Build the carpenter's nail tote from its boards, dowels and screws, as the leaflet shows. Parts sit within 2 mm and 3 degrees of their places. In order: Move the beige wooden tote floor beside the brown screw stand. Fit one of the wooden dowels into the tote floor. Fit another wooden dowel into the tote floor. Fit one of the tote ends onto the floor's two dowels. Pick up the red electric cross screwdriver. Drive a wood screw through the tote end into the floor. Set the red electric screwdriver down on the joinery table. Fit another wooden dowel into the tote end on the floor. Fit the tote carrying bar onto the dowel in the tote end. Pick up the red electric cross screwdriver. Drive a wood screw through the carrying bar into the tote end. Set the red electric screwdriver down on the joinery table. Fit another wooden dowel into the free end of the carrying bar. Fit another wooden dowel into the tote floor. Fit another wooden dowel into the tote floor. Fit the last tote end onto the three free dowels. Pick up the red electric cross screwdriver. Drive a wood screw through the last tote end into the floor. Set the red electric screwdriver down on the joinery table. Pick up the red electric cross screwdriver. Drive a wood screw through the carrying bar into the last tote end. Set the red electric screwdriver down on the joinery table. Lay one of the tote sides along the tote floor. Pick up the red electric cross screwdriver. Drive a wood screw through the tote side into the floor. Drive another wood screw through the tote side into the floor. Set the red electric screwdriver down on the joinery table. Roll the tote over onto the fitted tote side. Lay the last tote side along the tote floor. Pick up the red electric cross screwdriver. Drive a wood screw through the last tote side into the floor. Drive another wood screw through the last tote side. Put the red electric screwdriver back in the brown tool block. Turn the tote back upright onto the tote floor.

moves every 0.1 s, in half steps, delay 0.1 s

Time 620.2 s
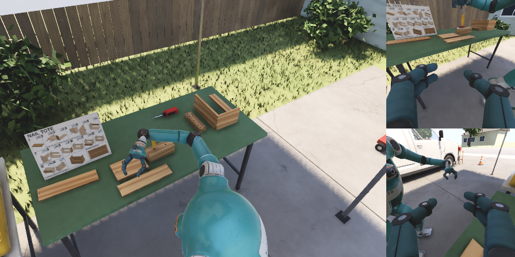C542 R430773459487527405401501514051t500465646i512533646m488533646e510771521 L413811350501527596600504498050t500534646i512467646m488467646e480786261

B505520510
B505519510
B504517509
B504516508
B504514507
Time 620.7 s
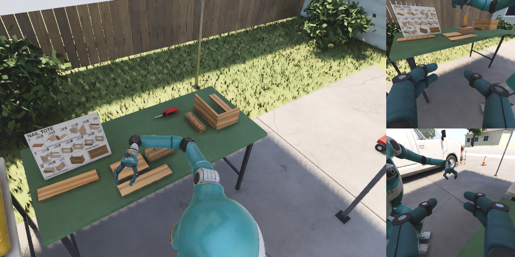C542 R423773445490527404401501510051t500465646i512533646m488533646e501771511 L410811336497527596600504502050t500534646i512467646m488467646e481786250

B503513507
B503512506
B503510505
B502509504
B502507504
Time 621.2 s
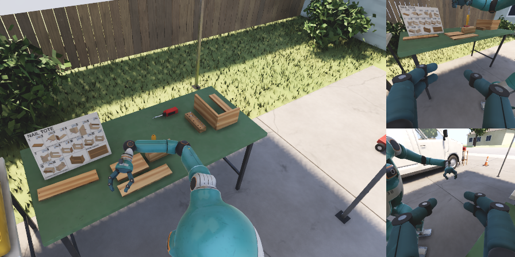C542 R419773436492527404400501508051t500465646i512533646m488533646e496771504 L409811327495527596600504504050t500534646i512467646m488467646e481786243

B501506503
B501504502
hold
B501501501
hold
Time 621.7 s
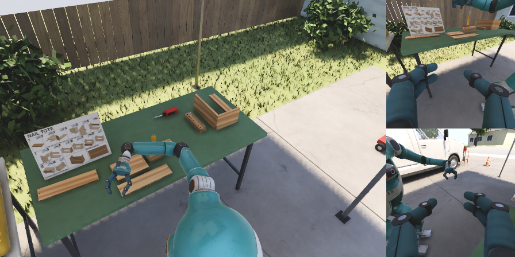C542 R418773433493527404400501507051t500465646i512533646m488533646e494771502 L409811323494527596600504505050t500534646i512467646m488467646e481786241

hold
hold
hold
R499508518507504495500t500498499i500503500m500503500
R498516536514508490500t500490499i500511500m500511500
